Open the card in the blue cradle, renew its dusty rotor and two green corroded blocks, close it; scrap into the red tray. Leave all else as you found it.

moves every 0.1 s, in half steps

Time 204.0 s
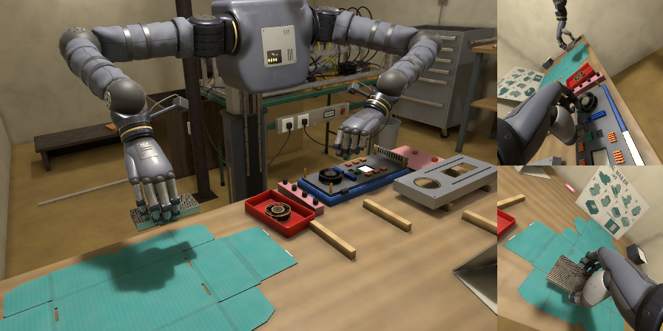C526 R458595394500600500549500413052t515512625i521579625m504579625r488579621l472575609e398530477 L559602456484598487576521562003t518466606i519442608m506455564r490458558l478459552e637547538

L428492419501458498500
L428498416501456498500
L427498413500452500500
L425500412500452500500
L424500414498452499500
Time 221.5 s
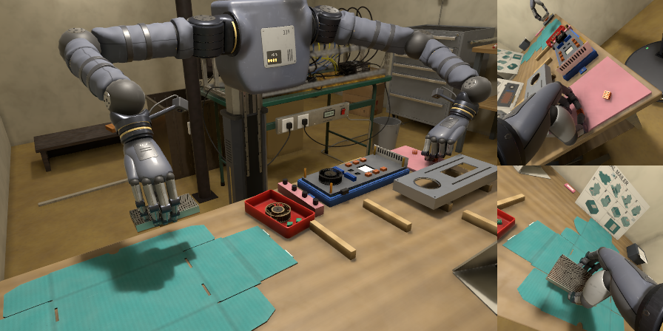C526 R458595393500600500549500413052t515512625i521579625m503579625r488579622l472575609e398530477 L632620485500600500588500547003t518467606i518442608m507455563r490458556l478459551e646549568

L500480500
L500460500
L496440500
L469436490494500501500e506474506
L438446478491500504500e504478498
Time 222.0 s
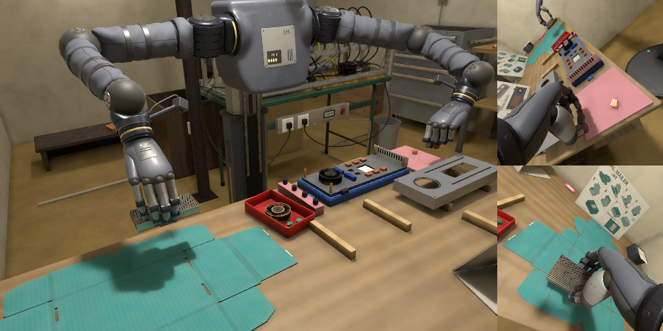C526 R458595393500600500549500413052t515512625i521579625m503579625r488579622l472575609e398530477 L631609484500600499588500548003t518467606i518442608m507455563r490457556l478458551e647545569

L412468468486502503500
L394488461485502502500
L386500459483500504500
L387500457482500503500e492512464
L388500460482500503500e491510459
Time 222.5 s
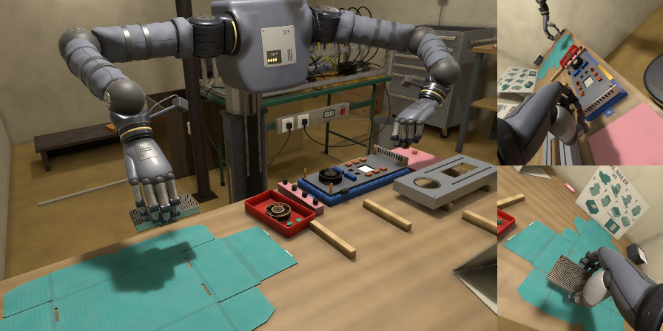C526 R458595393500600500549500413052t515512625i521579625m503579625r488579622l472575609e398529477 L602604472498599485588509546003t518467606i518442608m507455563r490457556l478458551e646546563

L390500461482500503500e488512455
L398500464483500504500e484514450
L405500466485500505500e483510449
L418504472486500503500
L434512477489500502500
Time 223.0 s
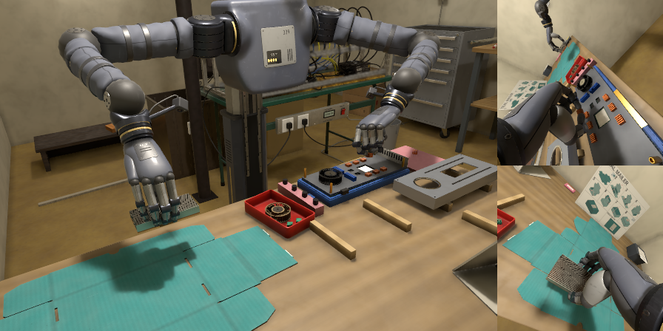C526 R458595393500600500549500413052t515512625i521579625m503579625r488579622l472575609e398530477 L575604462496595471588518544003t518467606i518442608m507455563r490457556l478458551e642549550

L457526485492500502500
L481538493
L494538498
L500528500
L502514501
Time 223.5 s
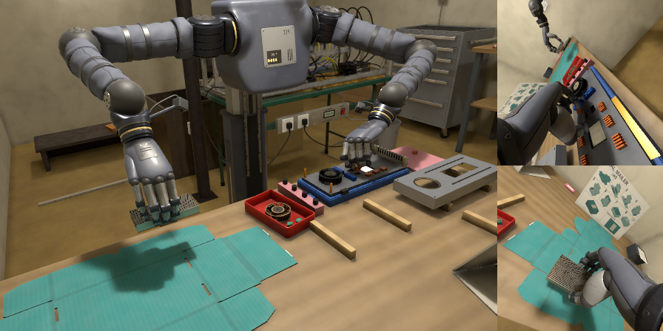C526 R458595393500600500549500413052t515512625i521579625m503579625r488579622l472575609e398530477 L569612459495594467588520544003t518467606i518442608m507455563r490457556l478458551e639555546

hold
hold
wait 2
L502502501
Rt500538490m502487497r501494499 L500506500
L500506500
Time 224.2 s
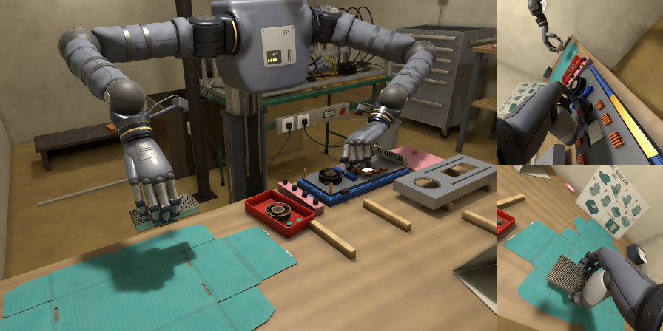C526 R458595393500600500549500413052t515512625i521579625m504579625r488579622l472575609e398530477 L569614459495594467588520544003t518467606i518442608m507455563r490457556l478458551e639555546

L500504500
L501502503
L500502507
L502500508502498501500
L502502508503500502500
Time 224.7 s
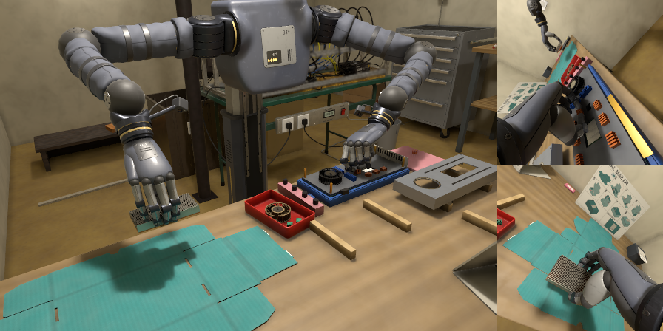C526 R458595393500600500549500413052t514512625i521578625m505579625r488579622l472575609e398530477 L569614460495595468587520544003t518467606i518442608m507455563r490457556l478458551e639556547

L502502504508500505500
L503502499515500507500
L502502497515500510500
L504502498514500511500
Rt502539490i499479496m500487497
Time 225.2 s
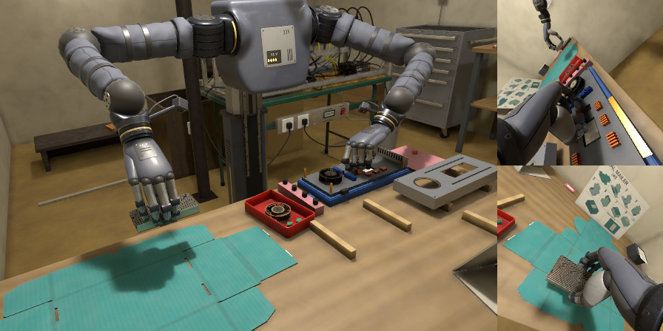C526 R458595393500600500549500413052t514512625i521578625m505579625r488579622l472575609e398530477 L569615460487597479586521546003t518466606i518442608m507455563r490457556l478458551e638557545

hold
hold
Lt499498499i500503498
Lt501500500i500501500
Lt500502500i500499500
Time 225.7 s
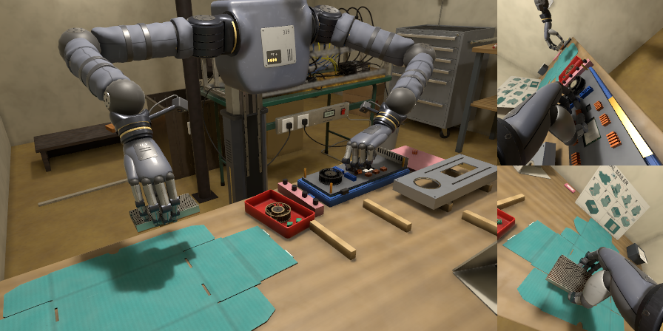C526 R458595393500600500549500413052t515512625i521579625m505579625r488579622l472575609e398530477 L569615460487597479586522547003t518466606i518441608m507455563r490457556l478458551e638557545

Lt500504501i500497500
Lt500504500i500496500
L500500500t500502500
hold
hold
Rt503539490m500487497 L499496502t500501501
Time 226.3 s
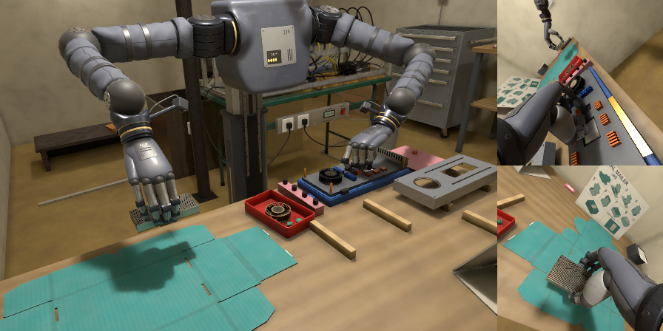C526 R458595393500600500549500413052t515512625i521579625m505579625r488579622l472575609e398530477 L569615460487597479586521547008t518469606i518437608m507455563r490457556l478458551e637557545

L499490502e502488497
L503472502500502500500i500499500m500501503r500501502l500501501
L510448506501504498500m500501506r501503503l500500503
L533448523504514498500r500502506l500501503
L568466546508530495500m500500506r500501504l501502506
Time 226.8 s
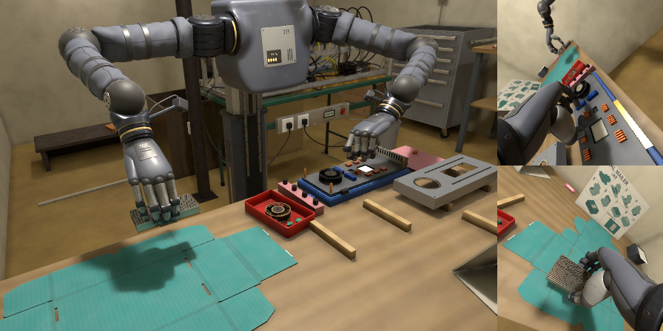C526 R458595393500600500549500413052t516512625i521579625m505579625r488579622l472575609e398529477 L572606462487597481588520543009t518470606i518436608m507456568r490460559l478459554e640552547

L592484563509544494500m499500505r500500503
L602490571510548492500m499501505r500500502l500500503e517484537
L602494574509550489500r500500502l500500502e516476531
L603494573507550488500r500500502e513478527
L600494570507548488500r500500502e511478524
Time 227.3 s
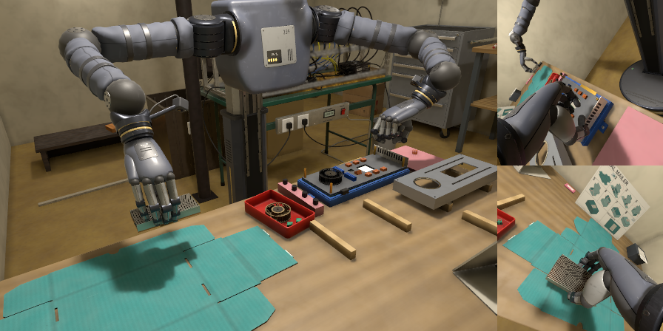C526 R458595393500600500549500413052t516512625i521579625m505579625r488579622l472575609e398530477 L595603479490599492599511507009t518470606i518436608m506457574r490460563l478460558e644548557

L596494568507546488500r500500502
L590496564506542490500
L580500558505536489500
L564510548504530490500
L543526532502522494500
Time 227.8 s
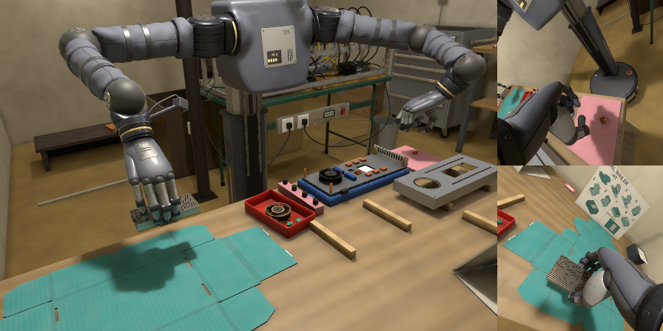C526 R458595393500600500549500413052t516512625i521579625m505579625r488579622l472575609e398530477 L620603498498600499595502467009t518470606i518436608m506457574r490460566l478461559e646544563

L526538519502512497500e499504502
L511540509
L502528501
hold
L500500500
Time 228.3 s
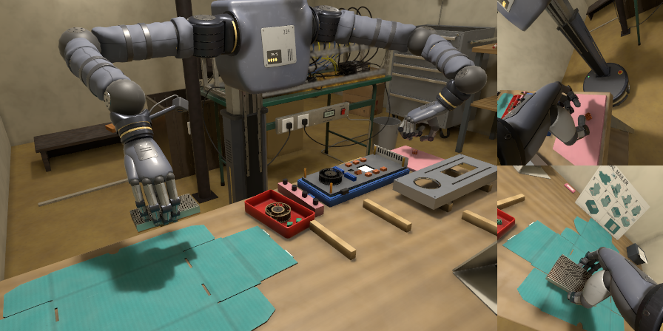C526 R458595393500600500549500413052t516512625i521579625m505579625r488579622l472575609e398529477 L624611500499600500593501462009t518470606i518436608m506457574r490460566l478461559e646546563

hold
hold
L500516500i499499499
L500530500498502499500
L500536500
L500534500
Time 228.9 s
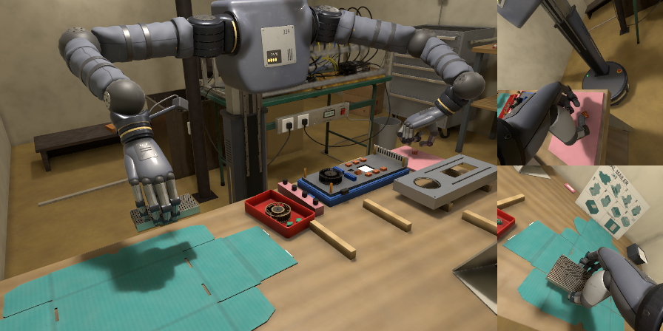C526 R458595393500600500549500413052t516512625i521579625m505579625r488579622l472575609e398529477 L624615500500600500592500462009t518470606i518435608m506457574r490460566l478461559e645548562

L500526500
L502518501
L502510501
hold
hold
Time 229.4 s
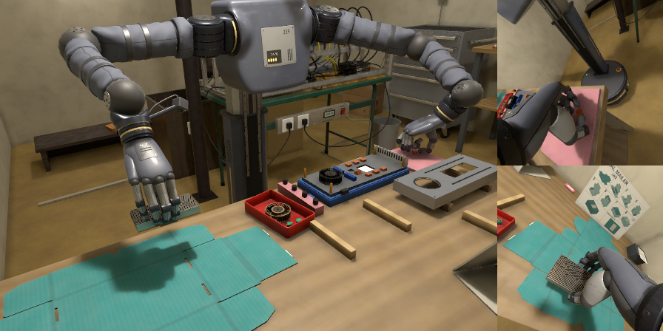C526 R458595393500600500549500413052t516512625i521579625m505579625r488579622l472575609e398529477 L624620500500600500592500462009t518470606i517435607m506457574r490460566l478461559e645550561

hold
Lt500495500i501505500
hold
hold
Li500505500
Lt500502499i500501499l501500500
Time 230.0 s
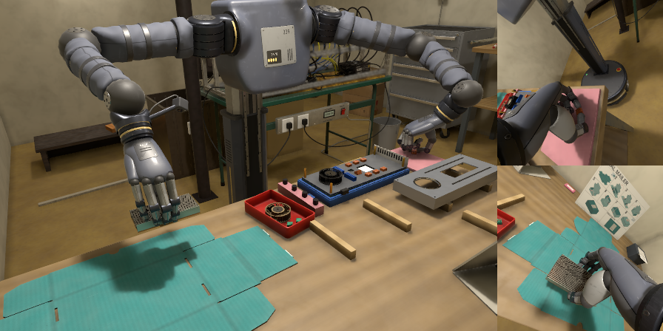C526 R458595393500600500549500413052t516512625i521579625m505579625r488579622l472575609e398529477 L624620500500600500592500462003t518466607i518440608m506457574r490460566l478461559e645550561

Lt500500498i500503498m500500498r500500499l501500499
Lt500498498i500503498m501500497r500500497l501500497
hold
Lt500496499i500504499m500500497r500500497
Lm500500497r500500497l501500498
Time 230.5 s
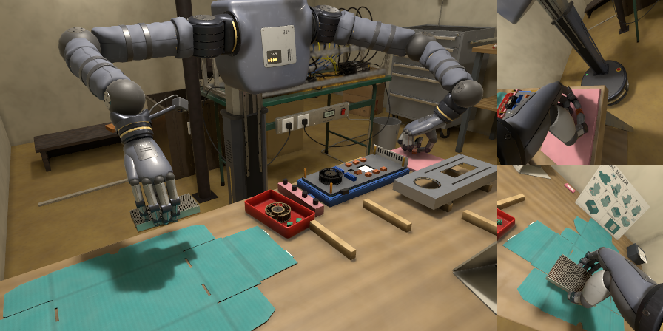C526 R458595393500600500549500413052t516512625i521579625m505579625r488579622l472575609e398529477 L624620500500600500592500462002t518466605i518441607m507457571r490460563l479461556e645550561

Li501504499m500500497l501499498
Lt501496498i501504498m500500497r500500497l500500498
Li501505498m500500497r500499497l500500498
L500498500m500500497l500500498
L500494500
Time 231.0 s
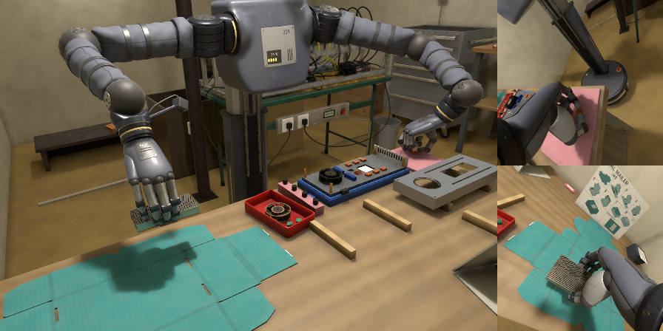C526 R458595393500600500549500413052t516512625i521579625m505579625r488579622l472575609e398529477 L624620500500600500592500462002t518466606i518441608m507457565r490459558l479460553e645550561

L500490500m500499498r500499498l500499498
L500486500
L502472501
L502448501t500496499m500499499r499499499l500499499e507474507
L485436493499494502500e507472507
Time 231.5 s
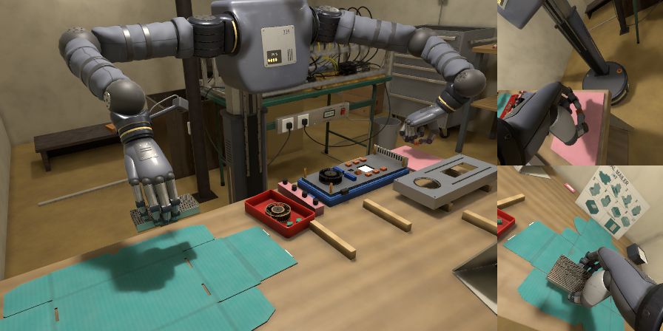C526 R458595393500600500549500413052t516512625i521579625m505579625r488579622l472575609e398530477 L624611499500600499593500462003t518466606i518441608m507455563r490458556l478459551e646547562

L457438478497484505500e504482498
L431456459494472510500e500494496
L411480446490462512500e498508496
L400496441487456513500e496516495
L395502441486454515500e494520494
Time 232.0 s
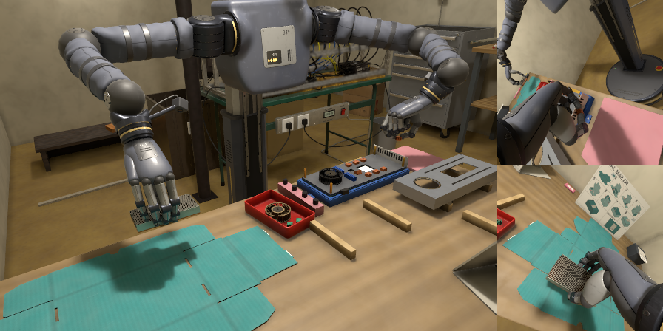C526 R458595393500600500549500413052t516512625i521579625m505579625r488579622l472575609e398530477 L605604488493599491599506488003t518466606i518441608m506455563r490458556l478458551e646546561

L395502441485454512500e494520491
L395502441482454510500e492518486
L399500443483454508500
L406502447484458506500
L416504454484462506500
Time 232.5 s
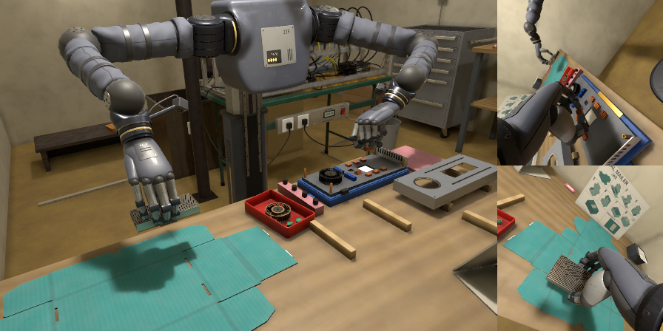C526 R458595393500600500549500413052t516512625i521579625m505579625r488579622l472575609e398529477 L575604470493596473594515531003t518466606i518441608m506455563r490458556l478458551e643550556

L429508459485468505500
L445520470489476502500
L467534484492486502500e487520480
Rt501539490r500494499 L487540494
L498534499
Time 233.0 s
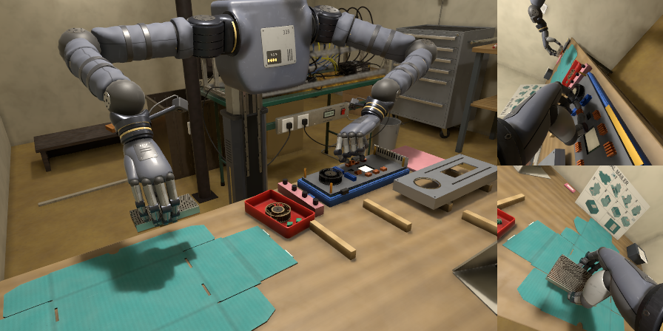C526 R458595393500600500549500413052t516512625i521579625m505579625r488579622l472575609e398530477 L566611464496594466588520544003t518466606i518441608m506455563r490458556l478458551e640554549

L502522501
L501510503
hold
hold
hold
L500502500
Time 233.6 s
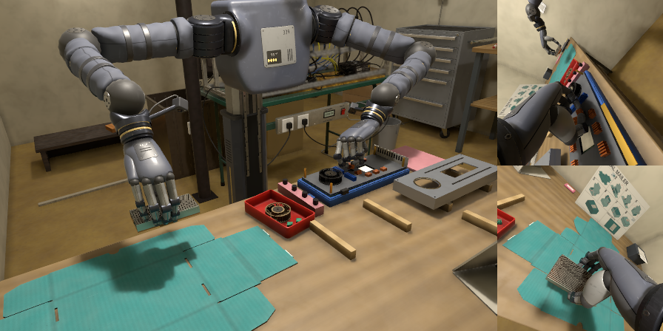C526 R458595393500600500549500413052t516512625i521579625m505579625r488579622l472575609e398530477 L566613464496594466588520543003t518466606i518441608m506455563r490458556l478458551e639556549

L500504500
L500506500
L502506501
L502504504
L501500506
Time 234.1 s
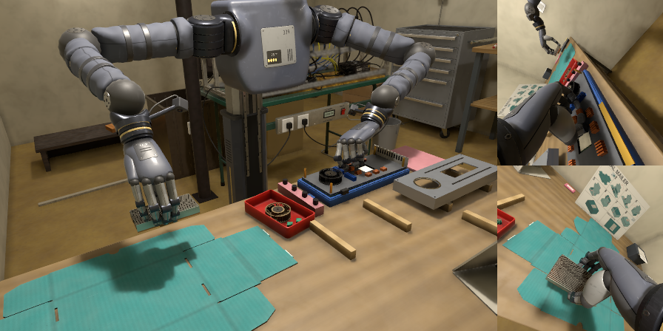C526 R458595393500600500549500413052t516512625i521579625m505579625r488579622l472575609e398530477 L566615464496594466588520543003t518466606i518441608m506455563r490458556l478458551e639557549

L500500507502500501500
L500500507503500502500
L502500504508500505500
L502502501514500509500
L501502498515500510500
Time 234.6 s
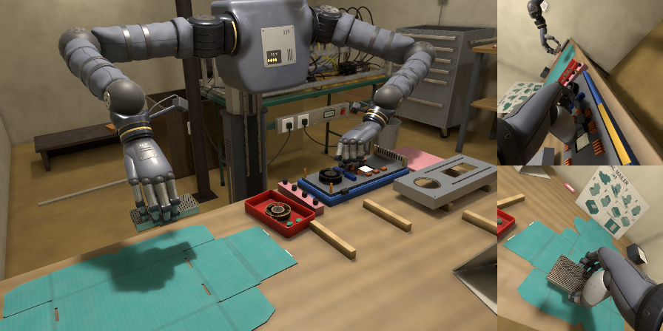C526 R458595393500600500549500413052t516512625i521579625m505579625r488579622l472575609e398530477 L566615465492596472587521545003t518466606i518441608m506455563r490458556l478458551e639556549

L501502498515500510500
L501502498
L502502501503500502500
hold
hold
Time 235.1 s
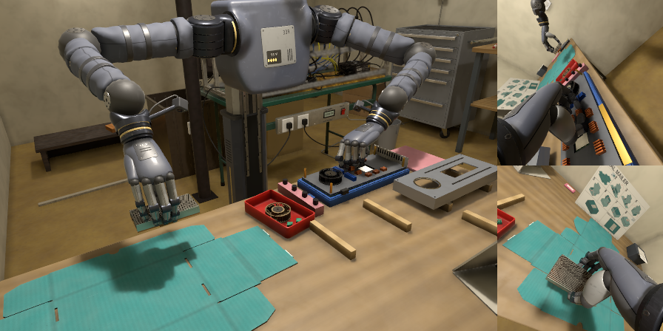C526 R458595393500600500549500413052t516512625i521579625m505579625r488579622l472575609e398530477 L566615465488597479586521546003t518466606i518441608m506455563r490458556l478458551e639557548

Lt500497499i500504498r500499500
Lt500499500i500501500
Lt500501500i500499500r500501500
Lt500503501i500498500r500501500
Lt500504501i500497500
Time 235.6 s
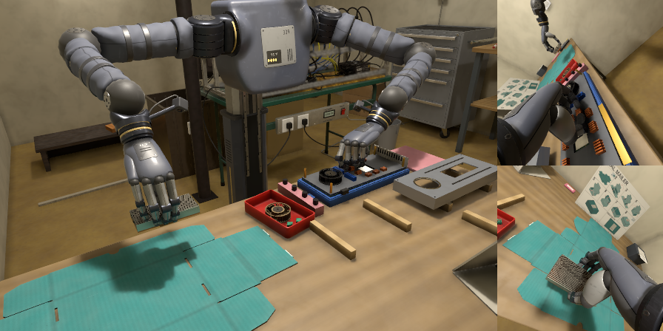C526 R458595393500600500549500413052t516512625i521579625m505579625r488579622l472575609e398530477 L566615465488597479586521546004t518467606i518440608m506455563r490458556l478458551e639557548

hold
Lt500504501
L500502500
R505498503 L500500500t501504500
R527498517 L502496501t501503501
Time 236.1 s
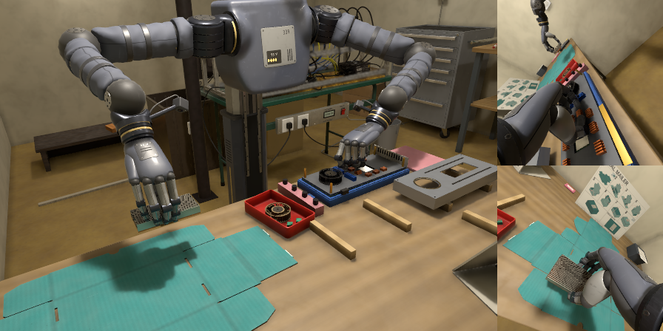C526 R458595394500600500549500413052t516512625i521579625m505579625r488579622l472575609e398530477 L566615465488597479586521546008t517470606i518437609m506455563r490458556l478458551e639556547

R552498533 L502484501t501503501
R576498548 L507460504e510474504
R591500558 L518440509501500498500t500499500i500499499m500501504r500500503l500501501
R598500562 L551446528505500496500t500498500m500500506r500501504l501502505
R600500563 L584460546510500495500t499498500m500500506r500501507l500501504
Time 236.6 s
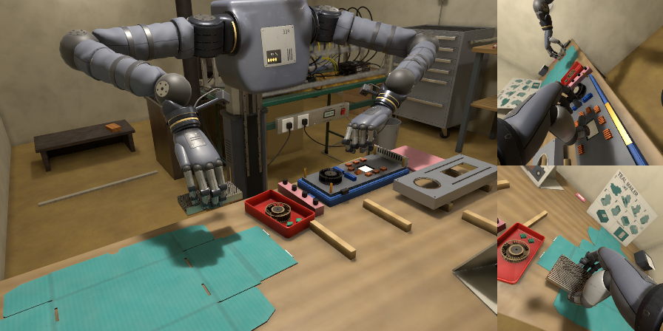C526 R481596408500600500549500413052t516512625i521579625m504579625r488579622l472575609e401530472 L574604469490598481586518547010t518471607i518437608m507456568r490459559l478460554e642550551

R601500564 L604470556513500494500m500500506l501502504
R603500565 L607474559513500494500m500501505r500500504l500501504e523468576
R601500564 L604476556511500493500r500500502l501501504e517466570
R601500562e567514431 L600476552513498491500m500500502r500500502
R601500562 L590478548511498493500r500500502
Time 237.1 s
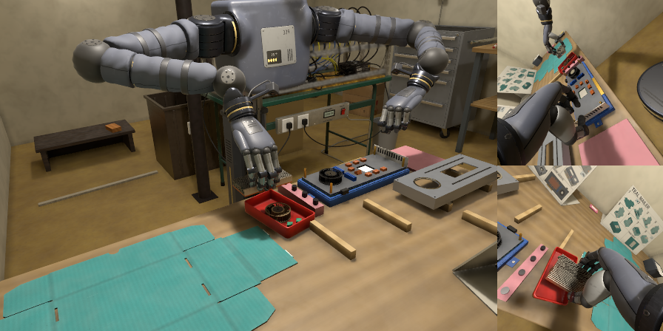C526 R506597424500600500549500413052t516512625i521579625m504579625r488579622l472575609e414535457 L599597484496600491587508549008t517470607i518436608m507456573r490460565l479461559e648542571

R601500562t500539490 L580480541510500495500
R596502561 L569486537509500496500
R590500557 L557488529508498495500
R579498550 L544490523508498495500
R571500545e592514466 L531492518
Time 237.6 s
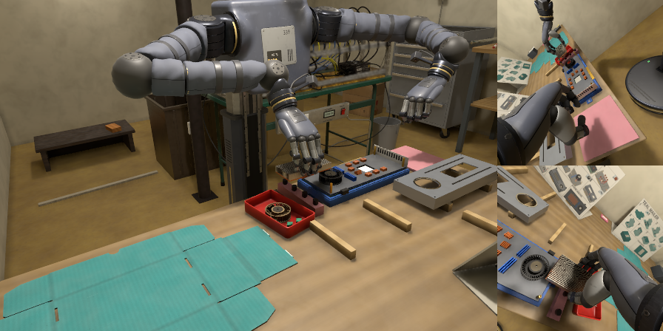C526 R533597441501600500549499413052t515512625i521579625m504579625r488579622l472575609e440541441 L617593494500600499586501550009t517470607i518436608m507456574r490460566l479461559e648539581

R561500539e584508475 L517494511
R551500532
R539498525
R529498518 L498500499
R516498512
